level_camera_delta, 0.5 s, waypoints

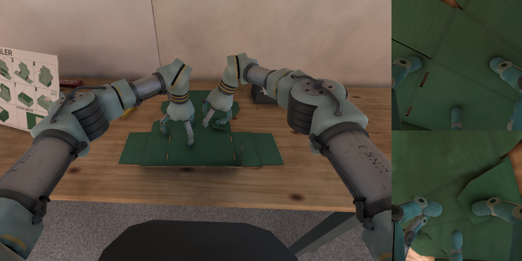R 54 493 551, -32 95 0, 47 15 -87, 48, tips 0 -32 133, 29 16 134, -28 15 133. L -52 506 507, 0 100 0, 51 0 86, 113, tips 0 64 147, 58 -33 145, -55 -32 146. Base. Head 2 45. Camera 522, 0 70 71, 100 0 0

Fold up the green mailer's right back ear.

R507454486500500491499t500500501i500501499m500500500 L498519498500500500497t500500500i497501502m500501502 B500500500 E500500
